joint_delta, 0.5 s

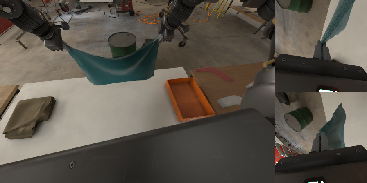R joints 118 38 -109 99 -67 -2 67, 644 -264 465, 49 8 -87, -87 11 -48, 3. L joints 125 31 -126 92 -54 5 -122, 677 273 466, 48 -5 -87, -87 4 -49, 3. Torso joints 916. Base. Head -12 58. Camera 118 -14 777, 52 -11 -85, -21 -98 0

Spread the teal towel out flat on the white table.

R474480494430534464448497 L463494502426550488459498 B500500500 E501500
